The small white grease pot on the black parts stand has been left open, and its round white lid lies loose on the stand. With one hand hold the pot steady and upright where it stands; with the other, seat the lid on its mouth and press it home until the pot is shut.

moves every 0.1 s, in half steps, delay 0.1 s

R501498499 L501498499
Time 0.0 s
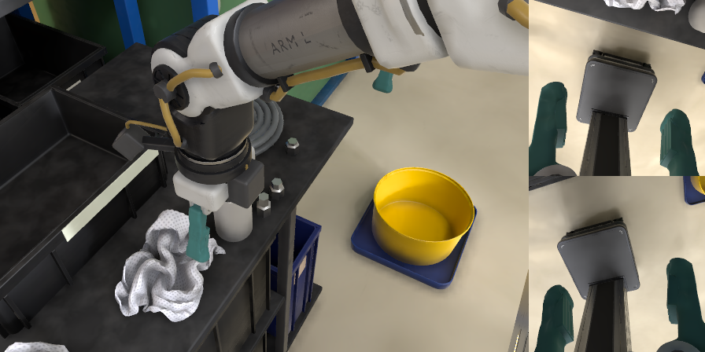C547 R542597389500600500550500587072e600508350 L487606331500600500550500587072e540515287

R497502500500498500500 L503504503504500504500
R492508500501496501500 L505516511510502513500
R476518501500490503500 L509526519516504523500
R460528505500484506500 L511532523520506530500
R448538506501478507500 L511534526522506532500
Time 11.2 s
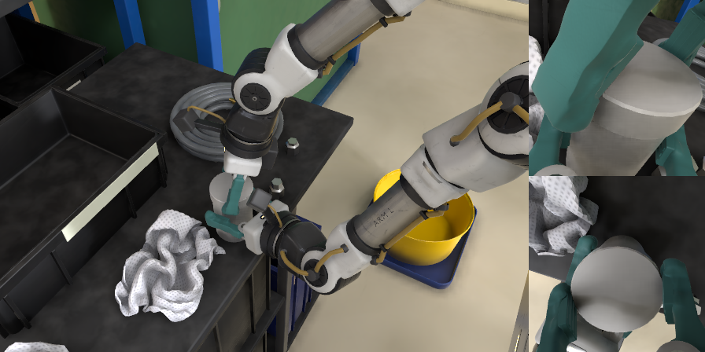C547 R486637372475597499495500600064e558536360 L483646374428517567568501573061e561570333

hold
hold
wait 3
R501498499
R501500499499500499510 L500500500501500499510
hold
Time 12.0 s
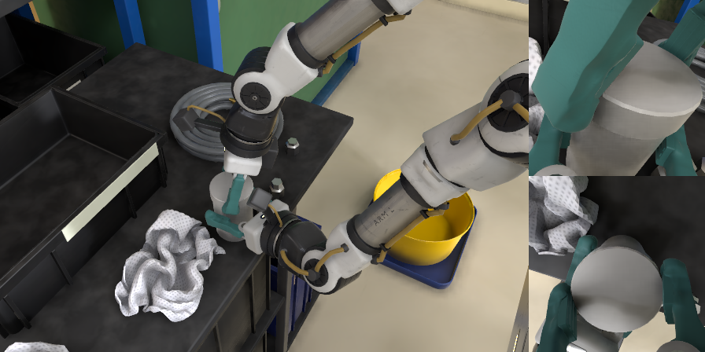C547 R486637372476597499495500600064e558536360 L483646374428517567568500573061e561569333

hold
hold
hold
hold
L503498497
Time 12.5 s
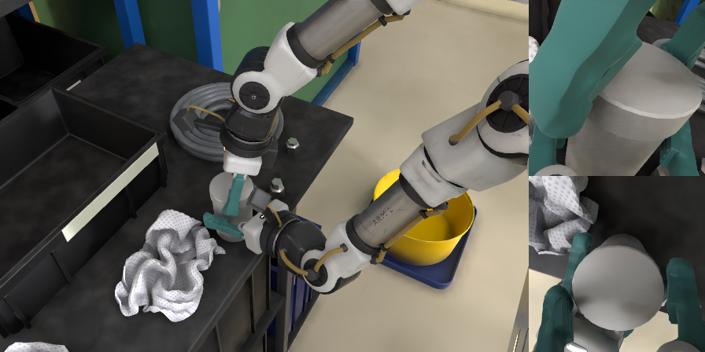C547 R486637372476597499495500600072e558536360 L483646374428517567568500573072e561569333

R501488499 L510496490
R501476499 L519494482
R503458497 L532490470
R506444497 L542488460
R510430499 L548484455
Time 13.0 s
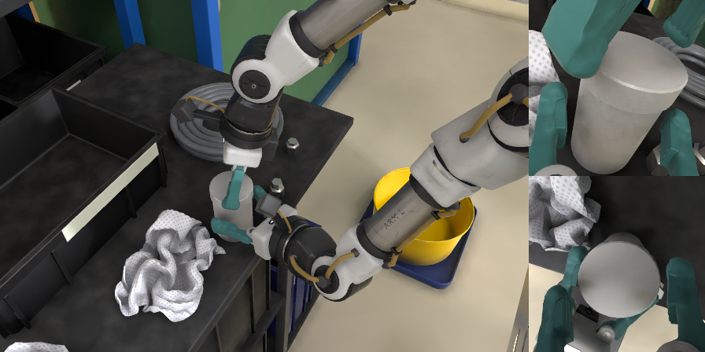C547 R486630372476597499495500600072e560532360 L489645369428517567568500573072e564566333

R514422500 L548482455
R517420500 L551474452
R518424499 L551470452e534470492
R516442499 L542472460e531474492
R510462499 L528480474
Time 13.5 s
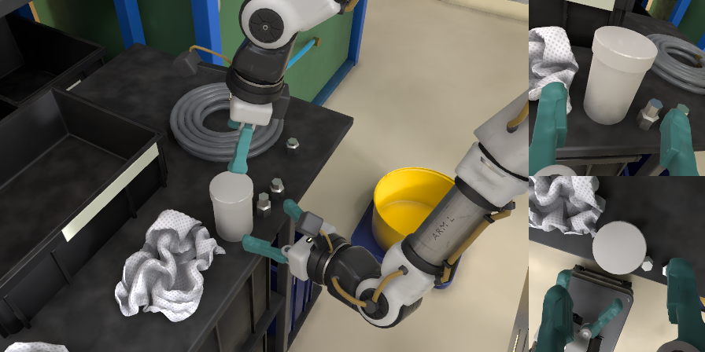C547 R490612372476597499495500600072e569523357 L501639358428517567568500573072e572559331

R504482499 L513490488
hold
L501498499
hold
R501498499
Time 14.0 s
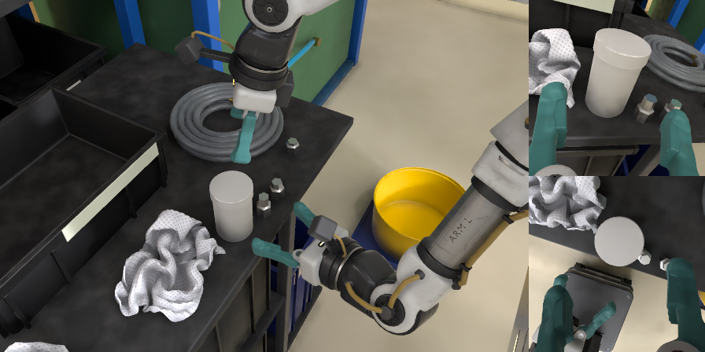C547 R490610372476597499495500600072e570522357 L502638357428517567568500573072e573558331

hold
hold
hold
hold
hold
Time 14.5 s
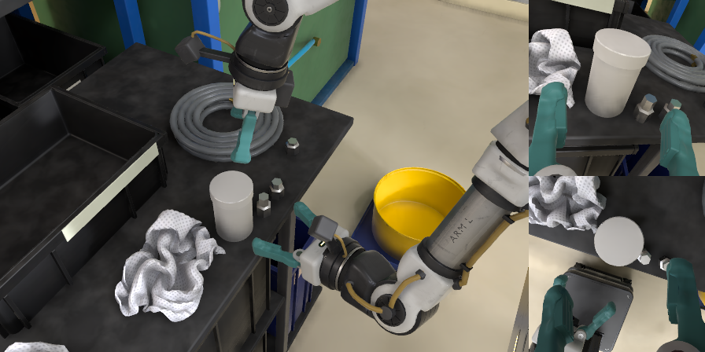C547 R490610372476597499495500600072e570522357 L502638357428517567568500573072e573558331

hold
hold
hold
hold
hold
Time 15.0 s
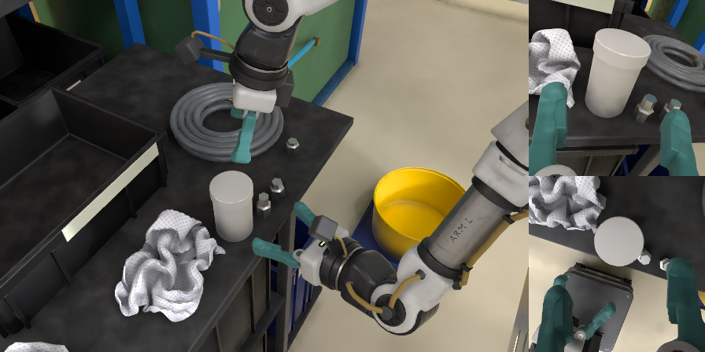C547 R490610372476597499495500600072e570522357 L502638357428517567568500573072e573558331

done
